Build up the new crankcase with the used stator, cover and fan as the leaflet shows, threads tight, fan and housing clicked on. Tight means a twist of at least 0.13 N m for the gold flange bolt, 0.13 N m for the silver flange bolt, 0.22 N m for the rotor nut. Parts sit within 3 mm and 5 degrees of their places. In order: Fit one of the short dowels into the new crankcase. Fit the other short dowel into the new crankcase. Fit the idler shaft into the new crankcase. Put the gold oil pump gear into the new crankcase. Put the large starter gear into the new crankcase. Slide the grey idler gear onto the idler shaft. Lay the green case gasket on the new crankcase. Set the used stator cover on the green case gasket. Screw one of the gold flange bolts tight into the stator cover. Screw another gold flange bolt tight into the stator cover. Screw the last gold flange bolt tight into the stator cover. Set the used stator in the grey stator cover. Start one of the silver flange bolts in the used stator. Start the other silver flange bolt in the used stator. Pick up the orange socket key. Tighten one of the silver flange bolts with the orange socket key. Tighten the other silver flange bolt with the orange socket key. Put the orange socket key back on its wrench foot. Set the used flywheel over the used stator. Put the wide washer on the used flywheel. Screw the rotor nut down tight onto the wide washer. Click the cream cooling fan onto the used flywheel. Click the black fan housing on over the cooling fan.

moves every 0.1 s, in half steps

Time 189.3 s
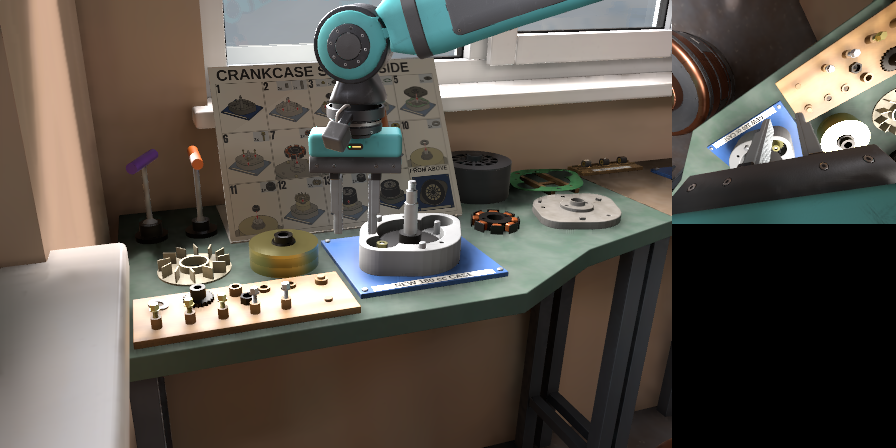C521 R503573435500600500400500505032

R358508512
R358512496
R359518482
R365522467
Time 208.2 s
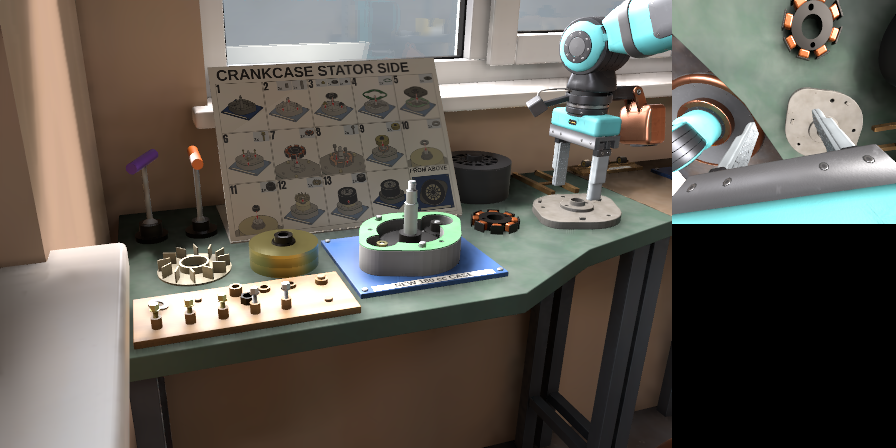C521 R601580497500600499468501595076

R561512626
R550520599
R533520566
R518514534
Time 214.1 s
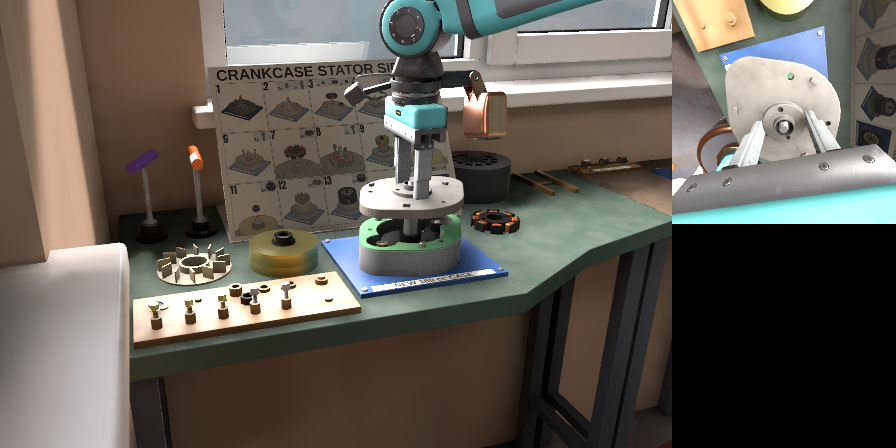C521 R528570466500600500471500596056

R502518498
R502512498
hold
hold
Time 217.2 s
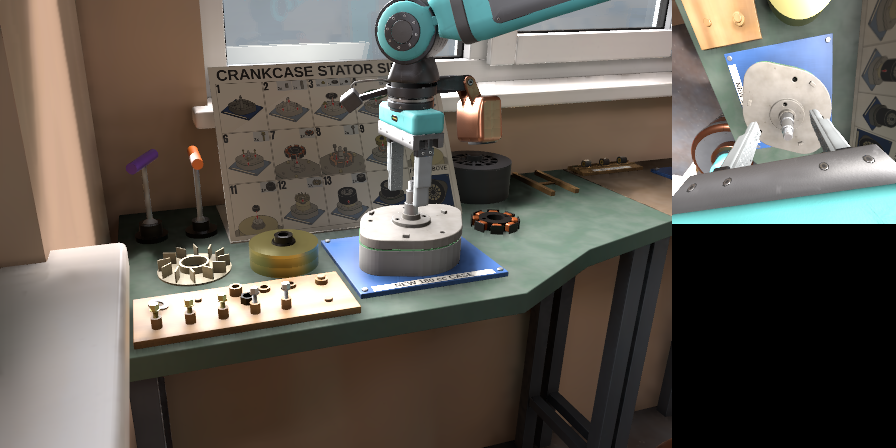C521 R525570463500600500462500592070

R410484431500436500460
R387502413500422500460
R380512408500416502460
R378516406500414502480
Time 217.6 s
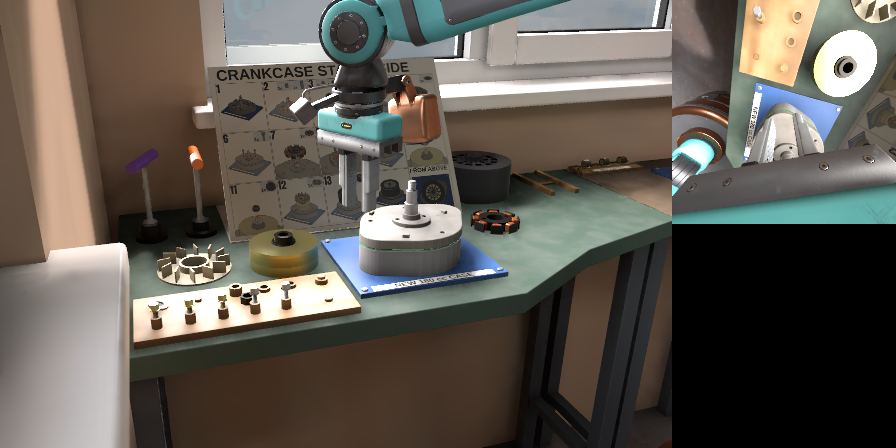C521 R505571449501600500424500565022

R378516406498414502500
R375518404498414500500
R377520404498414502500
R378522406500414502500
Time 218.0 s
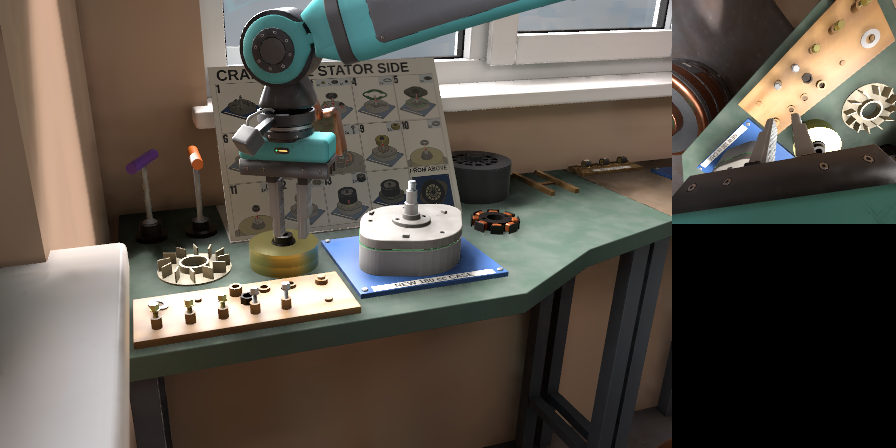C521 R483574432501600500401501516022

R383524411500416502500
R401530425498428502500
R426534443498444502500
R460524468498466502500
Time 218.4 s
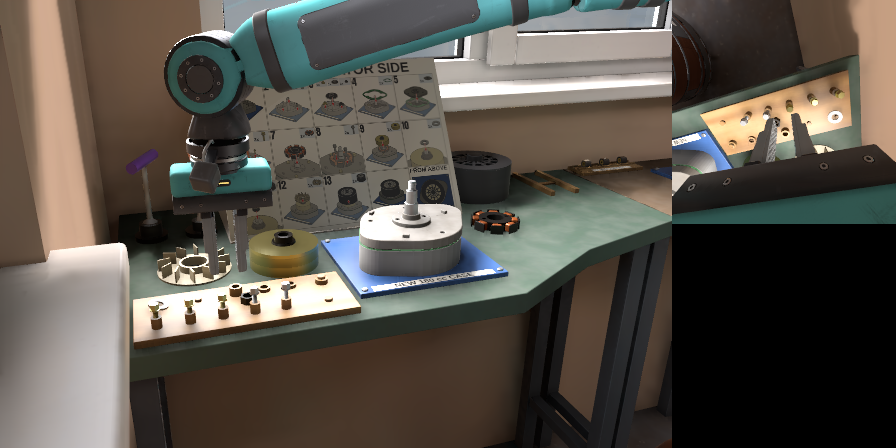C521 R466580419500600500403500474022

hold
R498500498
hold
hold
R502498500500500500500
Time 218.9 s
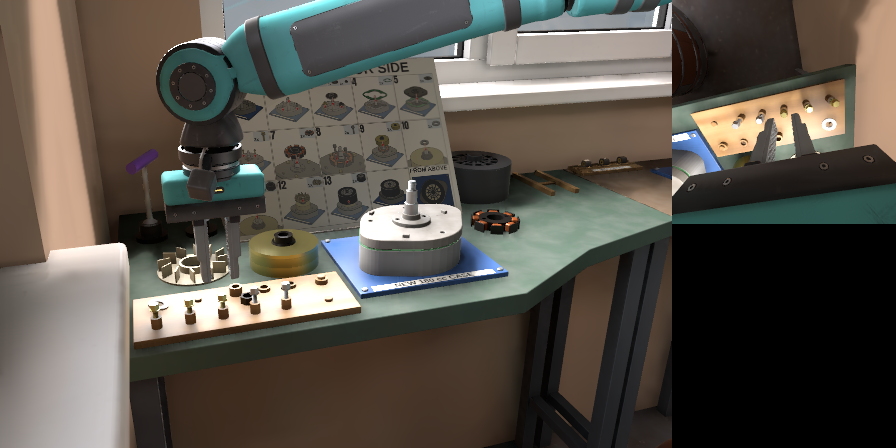C521 R465581418500600500404500470022

hold
R502506500
R502522502
R500534502
R500534502
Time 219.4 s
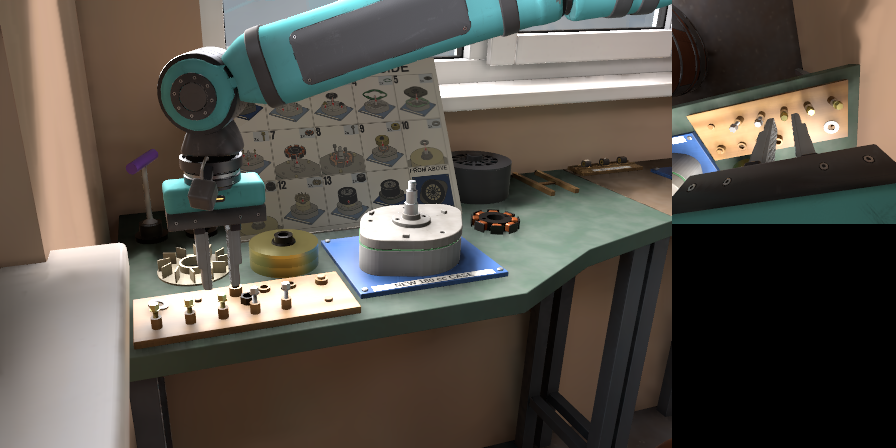C521 R465584418500600500405500470022

R502524500
hold
hold
hold
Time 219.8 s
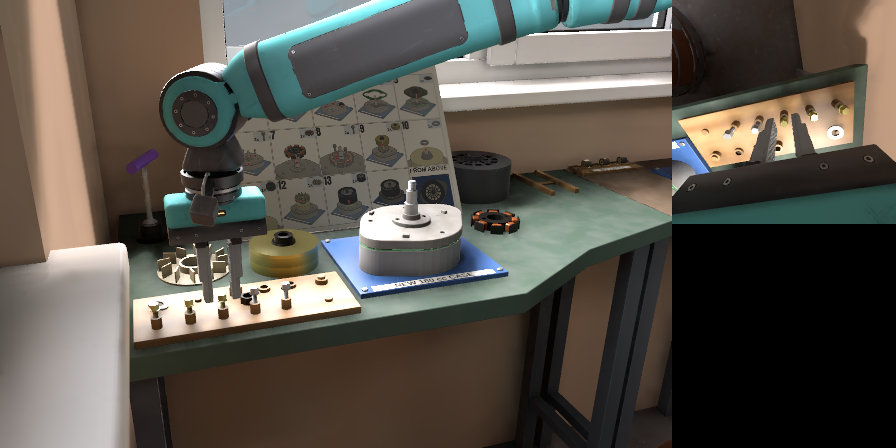C521 R465588418500600500404500470022

R502498502500500500478
hold
hold
R500498500
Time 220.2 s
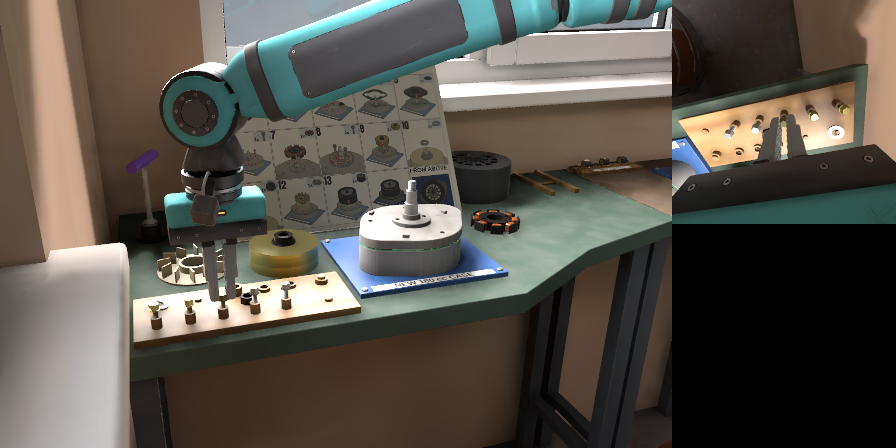C521 R465588418500600500404500470009

hold
hold
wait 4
R502478502
R505458503500496500500
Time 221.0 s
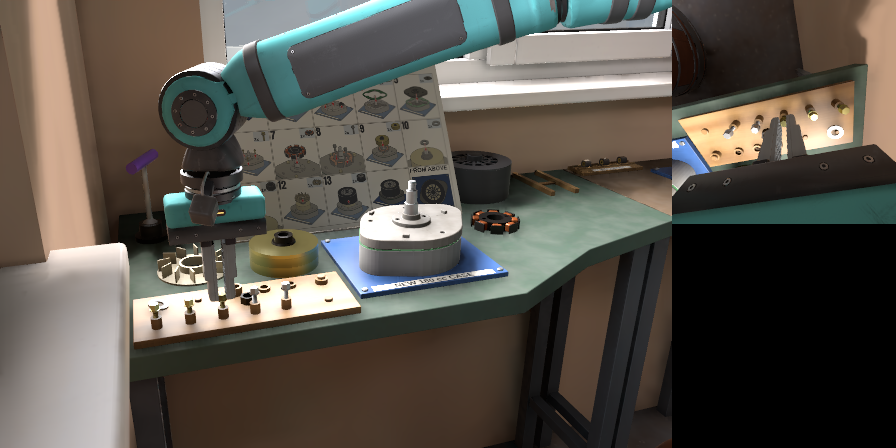C521 R465587418500600500404500470009

R512444512500476500500
R524446523500448500500
R541456540500418500500
R557464554500398500500
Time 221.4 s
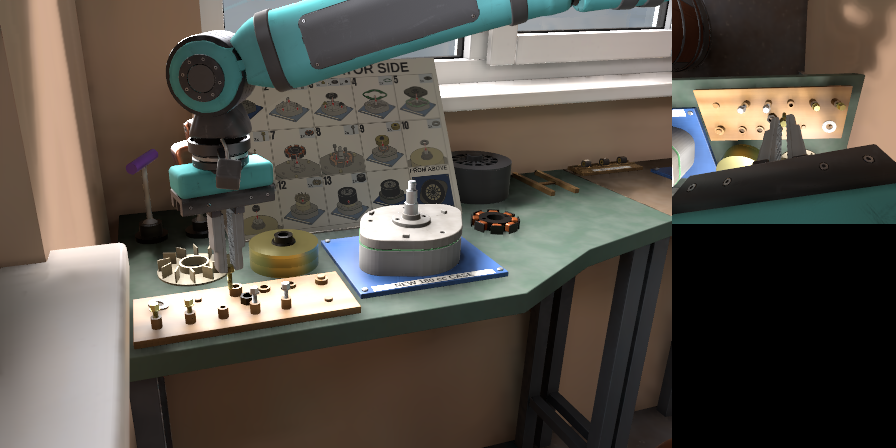C521 R468578422500600500416500446009

R567472564500388500500
R569478566500384500500
R570480568500384500500
R569484566500382500500
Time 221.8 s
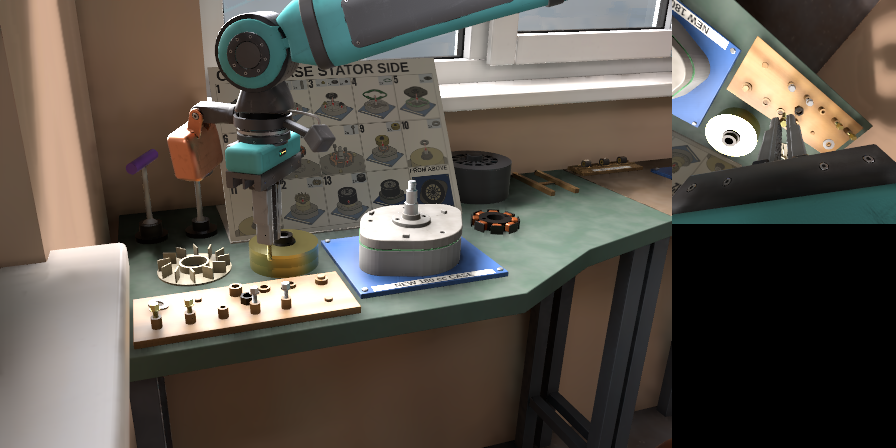C521 R480574434500600500472500404009

R570484568500382500500
R570484568500382500500
R570484568500382500500
R569484566500382500500
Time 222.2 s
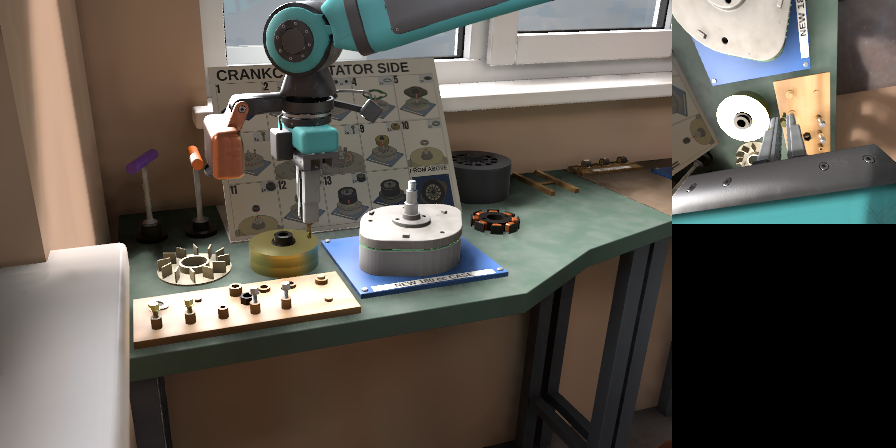C521 R492572446500600500543500410009

R569486566500382500500
R569486566502382500500
R570490568502382500500
R567494566502386500500
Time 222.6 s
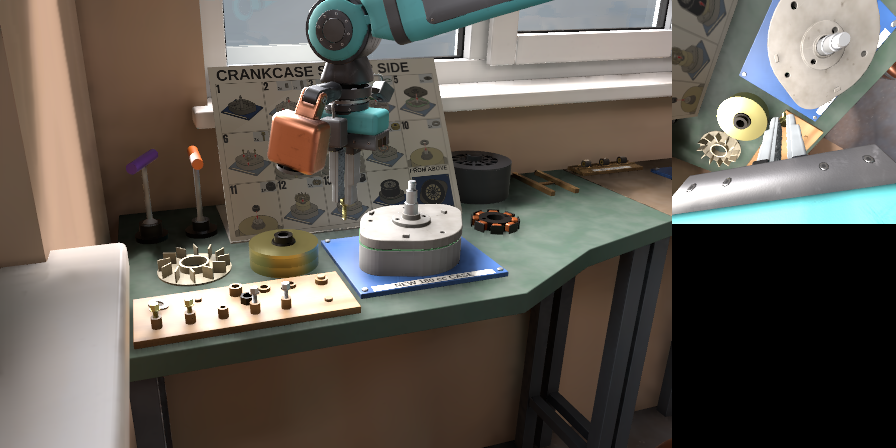C521 R505570458499600500593501463009

R557504554500400498500
R543510540500420498500
R526510522502452498500
hold
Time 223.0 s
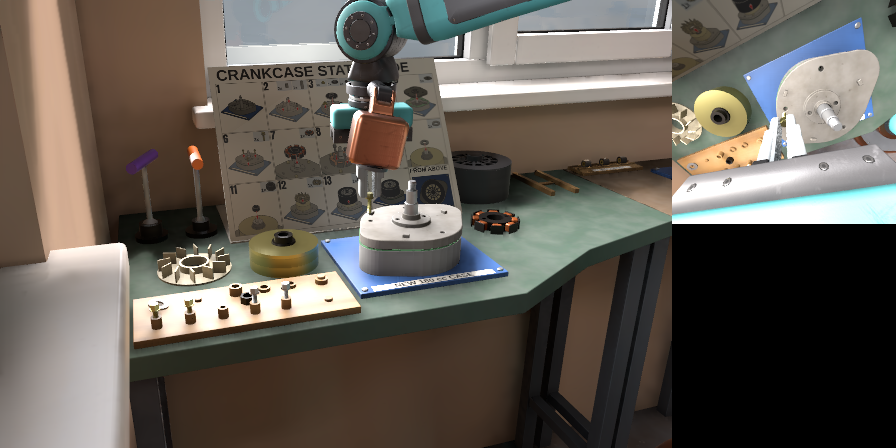C521 R513571466500600500599500514009

hold
R502498498500498500500
hold
hold
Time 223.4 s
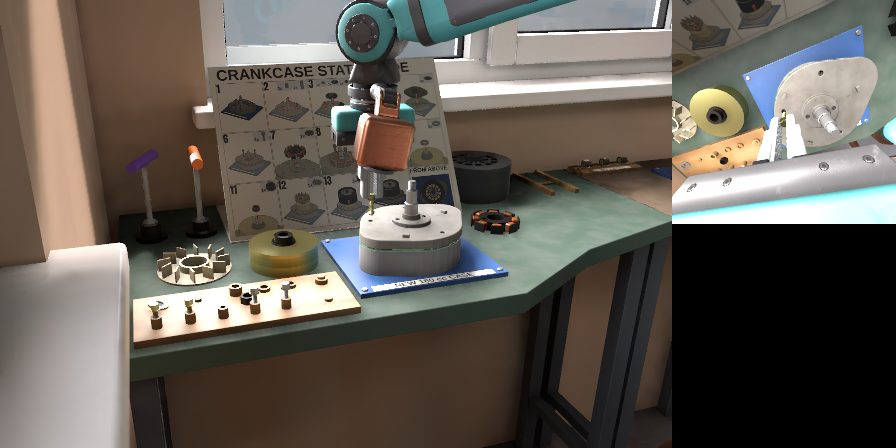C521 R513572466500600500599500517009

R500508498
R500520498
R500530498
R500532498
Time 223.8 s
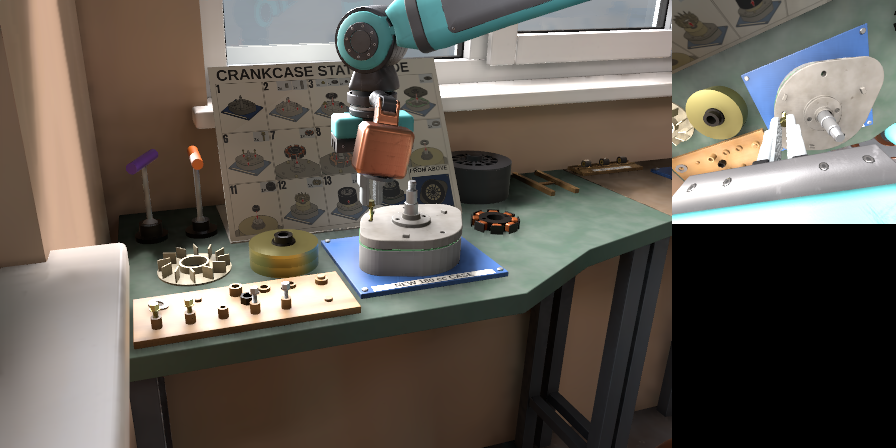C521 R513575466500600500599500517009

R502528498
R502522498
R502512500
hold
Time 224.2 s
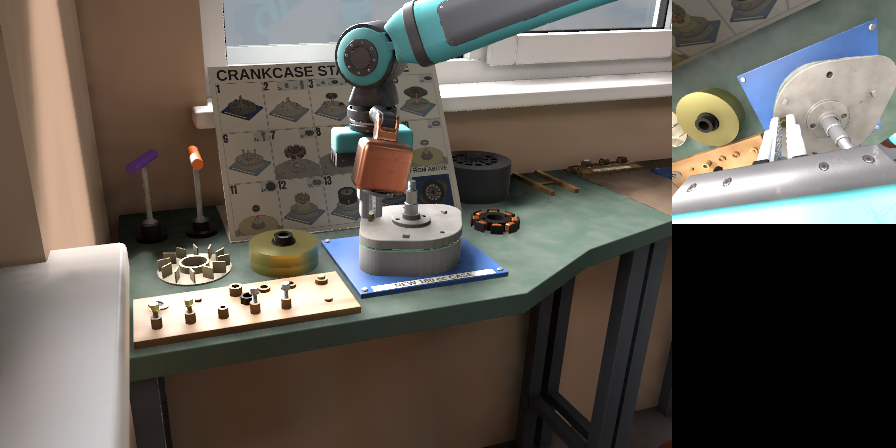C521 R513579466500600500599500517009

hold
R502502500500528500500
R502502500500560500500
R502502500500594500500
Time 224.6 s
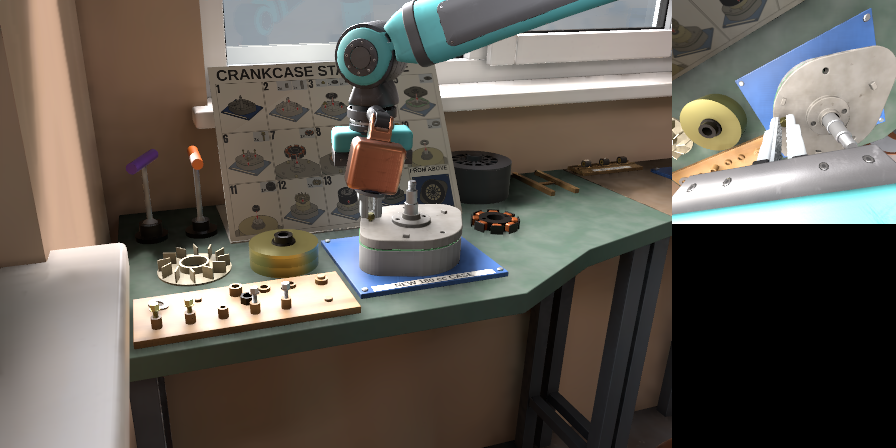C521 R513579466500600500600500502009

R502502500500616500500
R502502500500630500500
R502502500500634500500
R502502500500634500500
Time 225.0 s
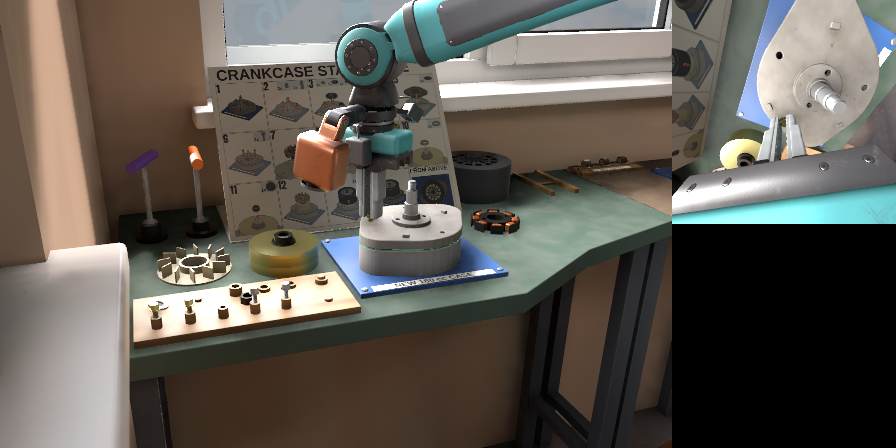C521 R513579466500600499574499433009

R500502500502634500500
R500502500502636500500
R500502500502636500500
R500502500502636502500
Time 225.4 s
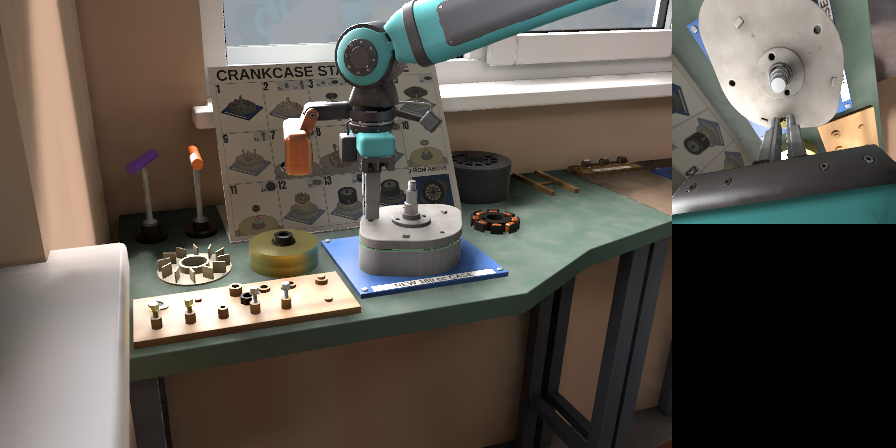C521 R513579466500600499500499400009

R500502500502634502500
R500502500502634500500
R500502500502634500500
R500502500502636500500
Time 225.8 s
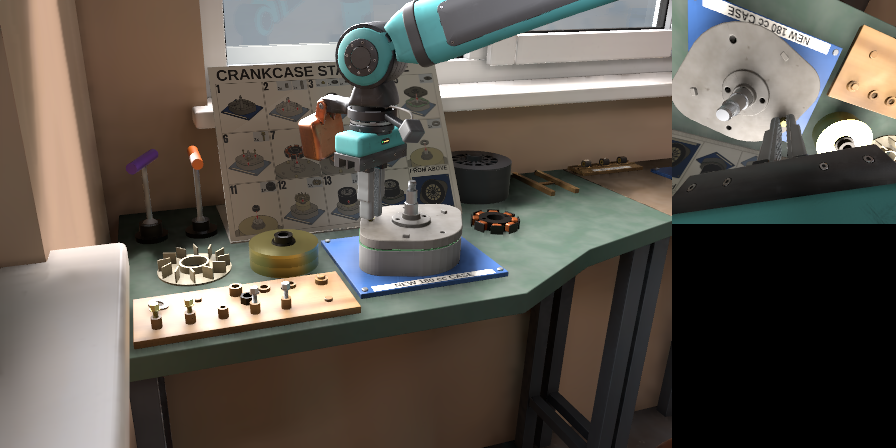C521 R513579466500600499426500432009

R500502500502636500500
R502502500500636500500
R502502500500634500500
R502502500500634500500
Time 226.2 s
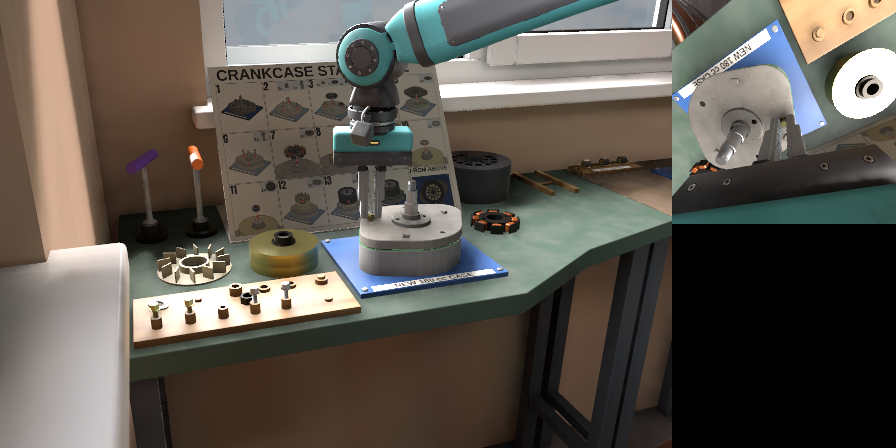C521 R513579466500600499400500510009

R502502500500634500500
R502502500500636498500
R502502500500636498500
R502502500500636498500
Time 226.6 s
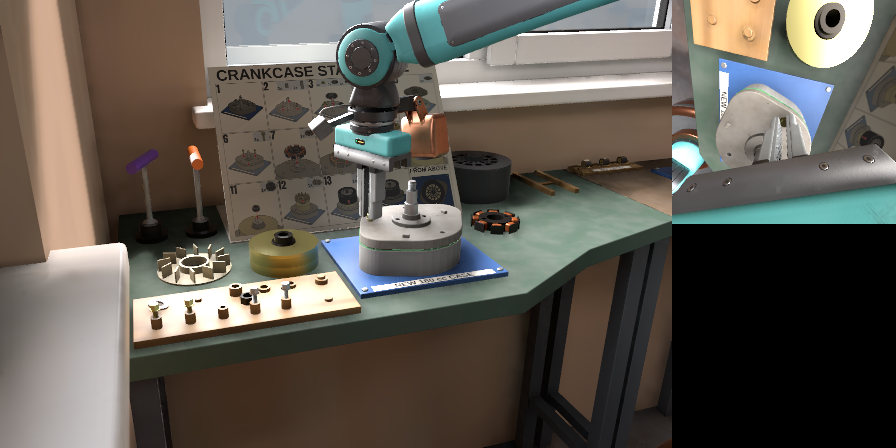C521 R513579466500600500440500580009

R502502500500632500500
R502502500500616500500
R502502500500594500500
R502500500500558500500
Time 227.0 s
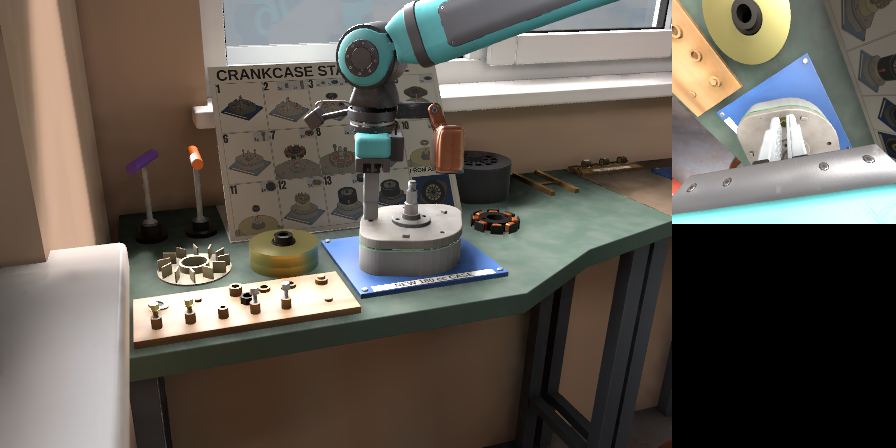C521 R513580466500600500509500600009

R502500500500528500500
hold
hold
hold
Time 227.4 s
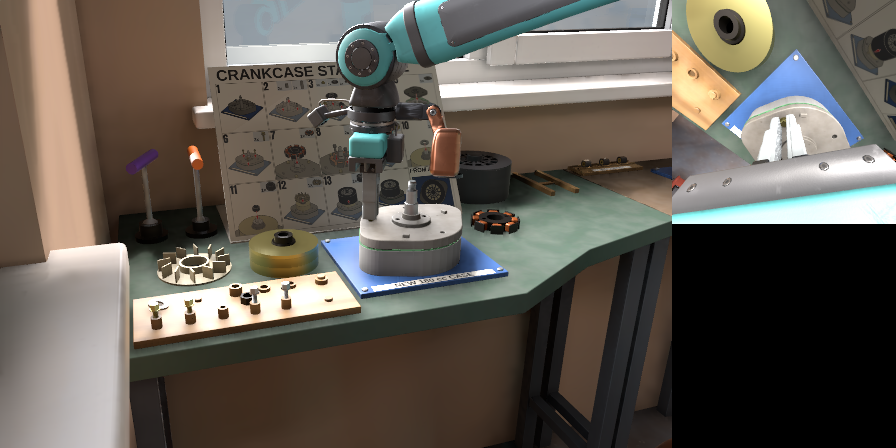C521 R513580466500600500521500598009

R502500500500500500510
R502500500500500500508
R502500500
hold
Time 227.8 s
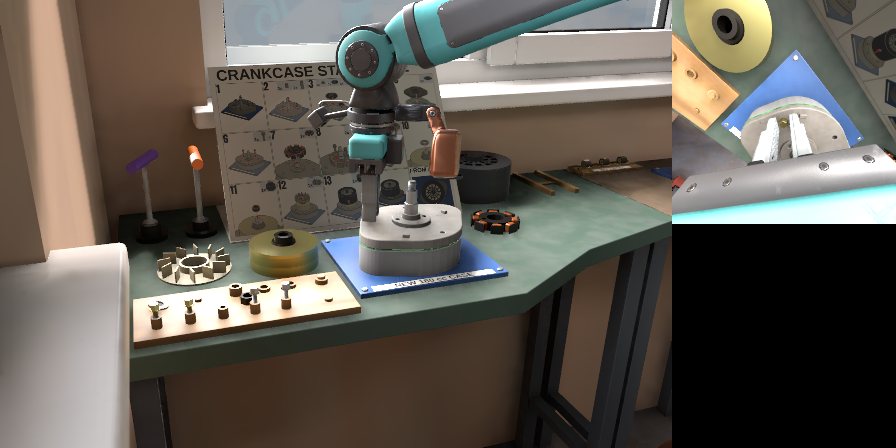C521 R513580466500600500521500598017

R502496498500486500500
R502498498500458500500
R502498498500424500500
R502498500500394500500
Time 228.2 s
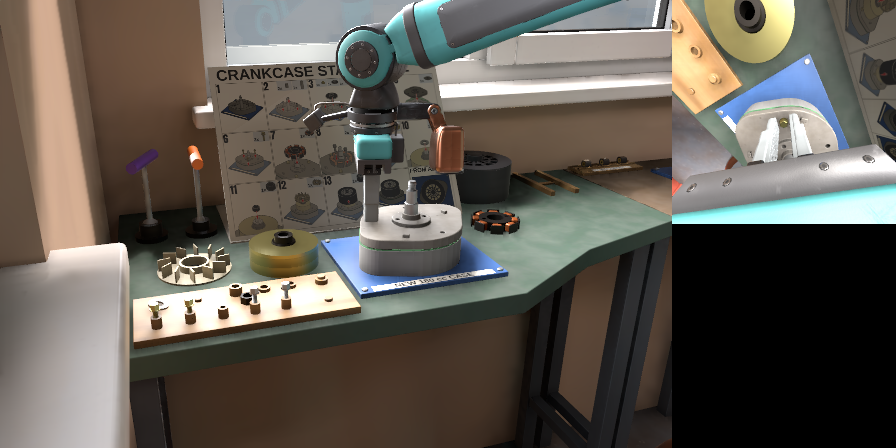C521 R513580466500600500491500600017

R502496500500378500500
R502496500500370500500
R502498498502366500500
R502498498502366500500
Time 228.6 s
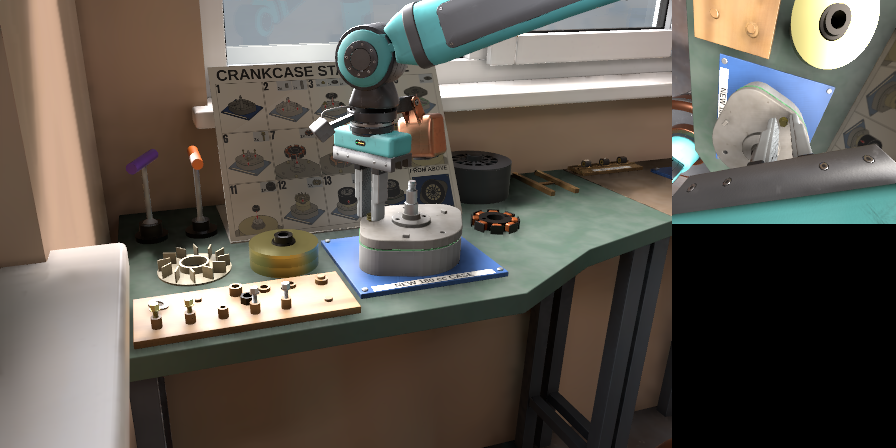C521 R513580466500600500421500562017

R502498498500366502500
R502496498500366500500
R502496500500366500500
R500496498500366500500
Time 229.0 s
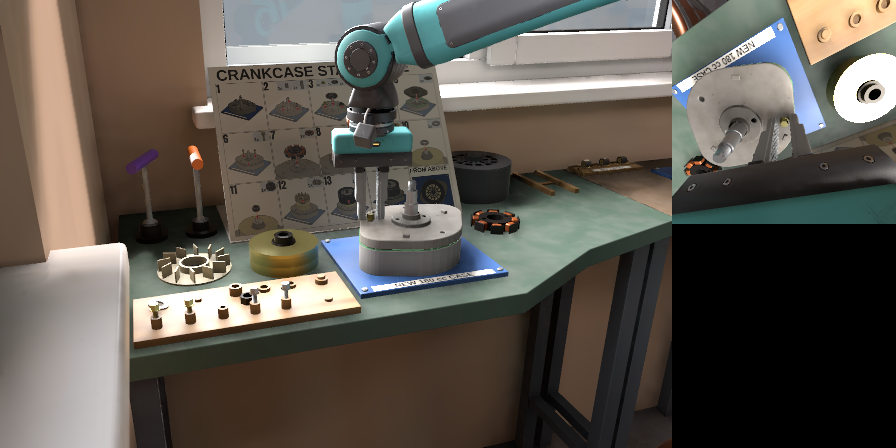C521 R513580466501600500401501483017

R500498500500368502500
R502498500500368502500
R502498500500366502500
R502496498500366500500
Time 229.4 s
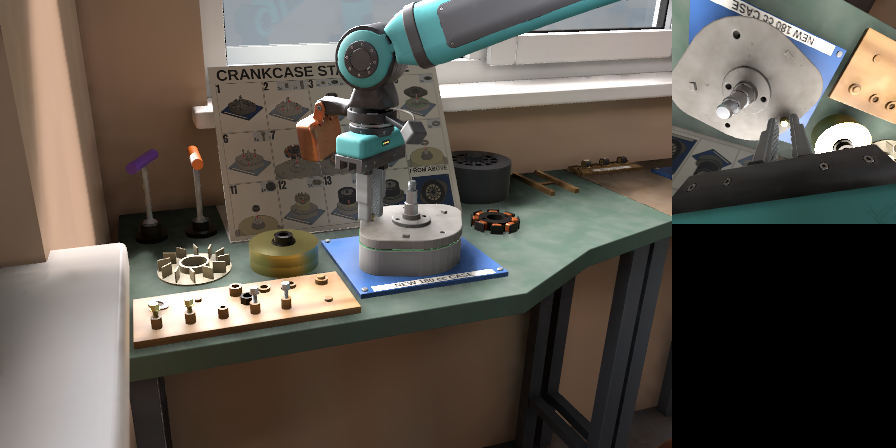C521 R513580466500600500446500416017

R502498498500366500500
R502498498500366500500
R502498500500366500500
R502496500500368500500
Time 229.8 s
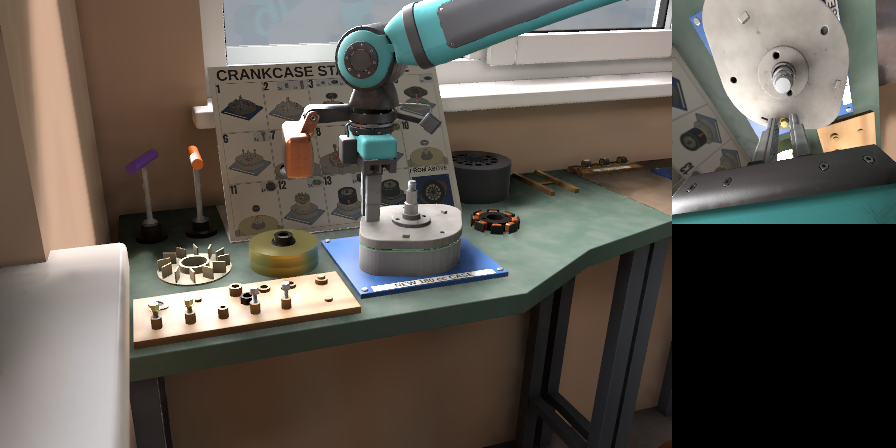C521 R513580466500600500527500404017

R502496500500368500500
R502498498498366500500
R502498498498366500500
R502498498500366500500
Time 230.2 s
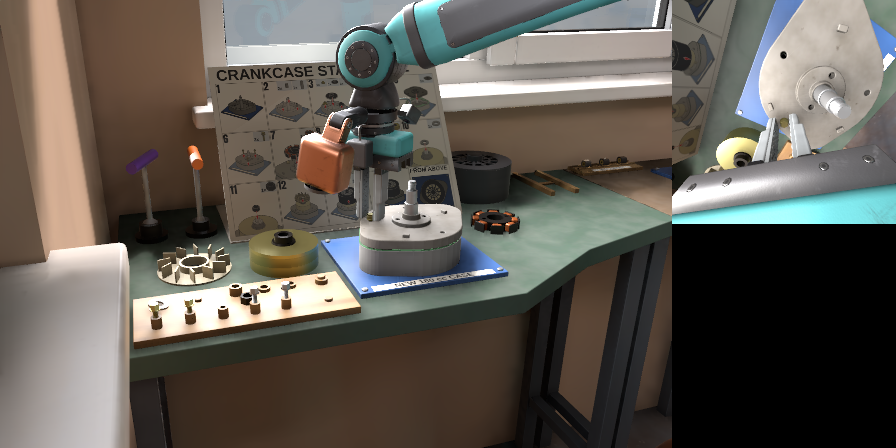C521 R513580466500600500589500455017

R502498500500376500500
R502498500500394500500
R502496500500416498500
R502494498500436500500
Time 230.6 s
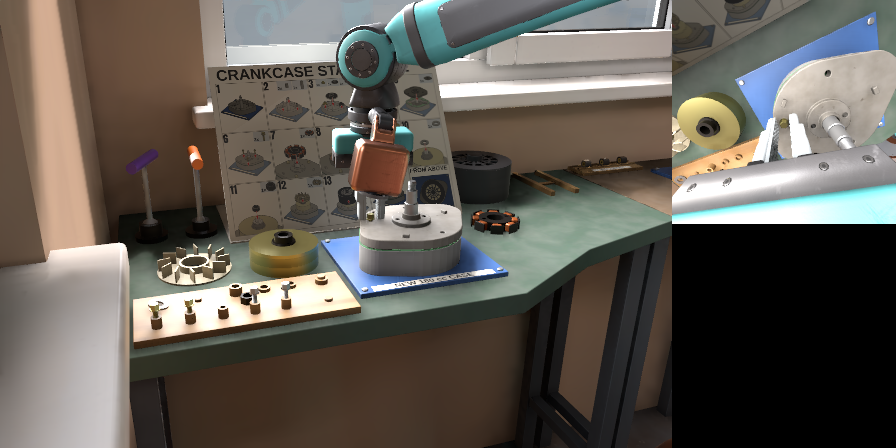C521 R513580466500600500599500517017

R502494498500458500500
R502496500500478500500
hold
hold
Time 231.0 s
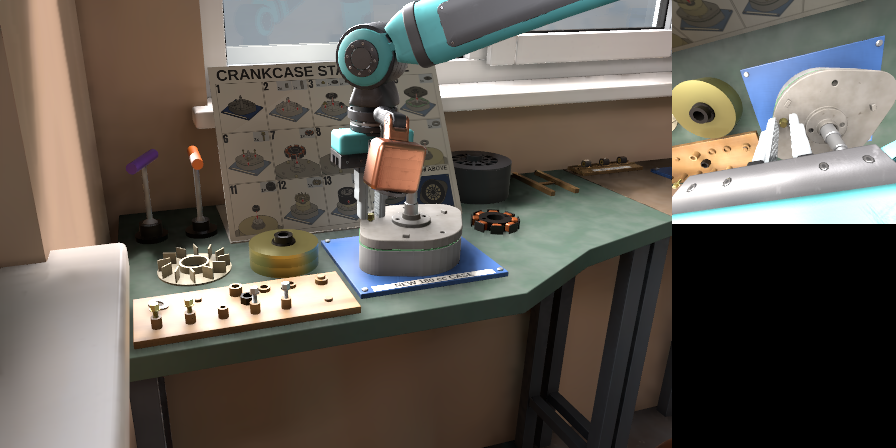C521 R513580466500600500595500531017

R502498498500500500483
hold
hold
hold
R502498498500520500500
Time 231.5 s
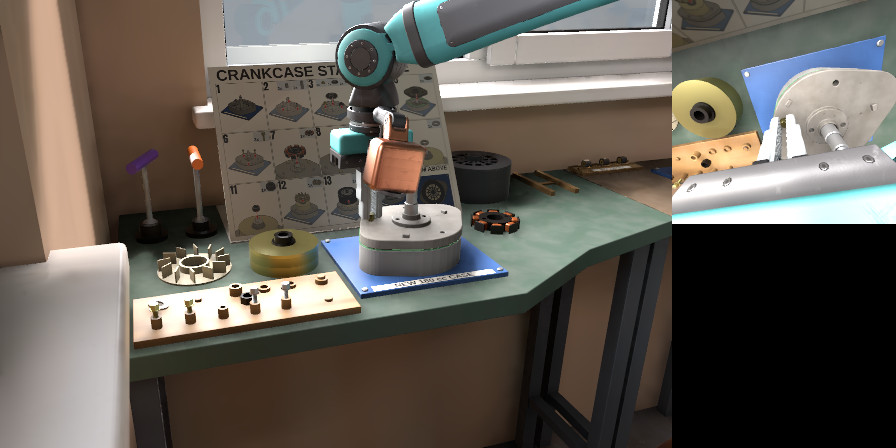C521 R513580466500600500595500531009

R502498498500554500500
R502498498500590500500
R502498498500616500500
R502498498500628500500
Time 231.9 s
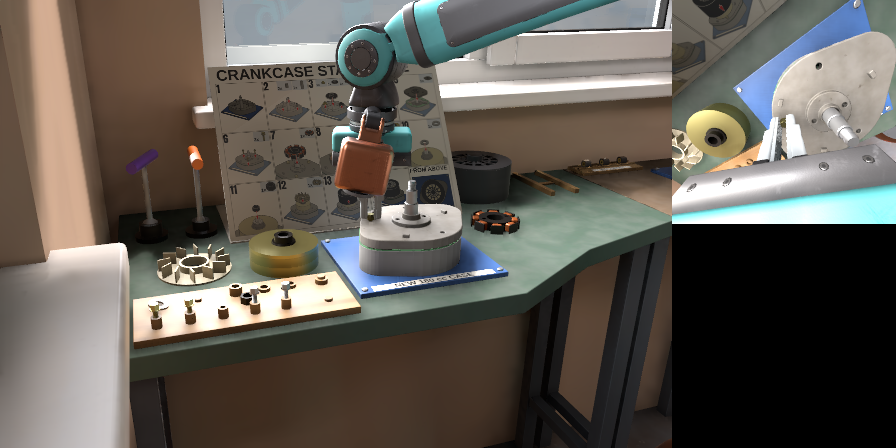C521 R513580466500600500599500485009

R502496498500632500500
R502496498500632500500
R502496498500634500500
R500496500500634500500
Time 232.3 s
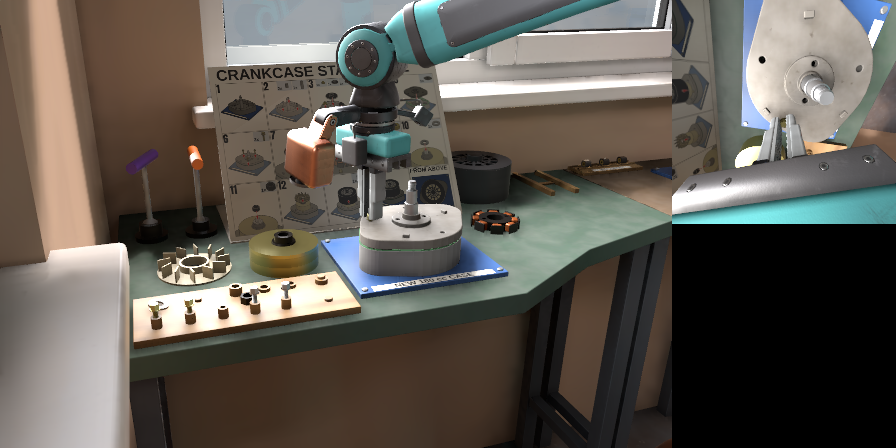C521 R513580466500600500556499417009

R500496500502634500500
R500496500502634500500
R500496500502634500500
R500496500502634502500
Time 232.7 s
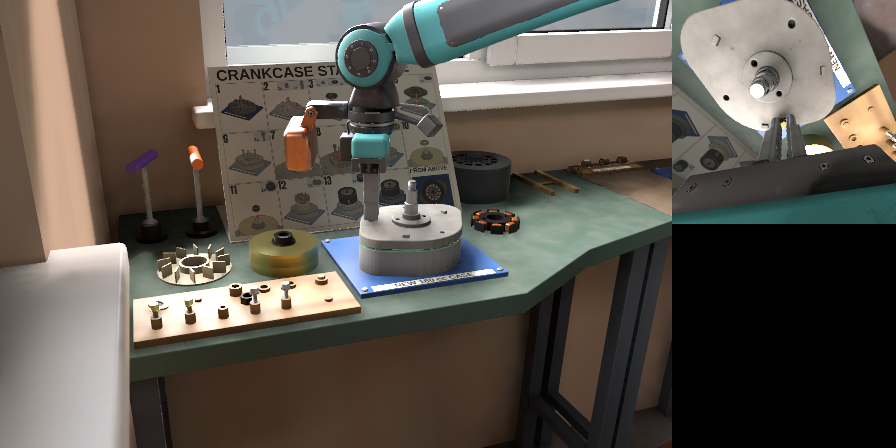C521 R513580466501600499476499403009

R500496500502632502500
R500496500502632500500
R500496502502634500500
R500496502502634500500
